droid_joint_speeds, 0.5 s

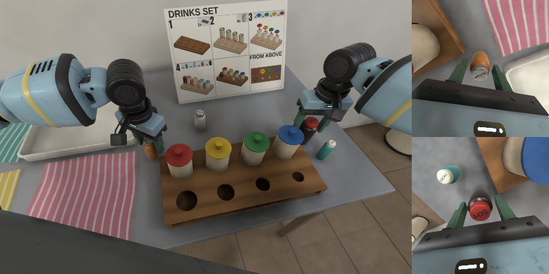R joints 107 27 -81 69 80 -91 30, 623 -203 56, -1 0 -100, -18 98 0, 63. L joints 103 50 -83 113 79 -89 47, 470 234 50, 1 1 -100, 26 97 1, 56. Torso joints 392. Base. Head 12 52. Camera 193 16 488, 60 13 -79, 21 -98 0

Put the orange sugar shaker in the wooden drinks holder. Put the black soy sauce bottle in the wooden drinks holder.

[0.00, 0.00, 0.00, 0.00, 0.00, 0.00, -0.02, 0.47, 0.00, 0.00, 0.00, -0.01, 0.00, 0.00, 0.00, 0.53, 0.000, 0.000, 0.000, 0.000, 0.00, 0.00]
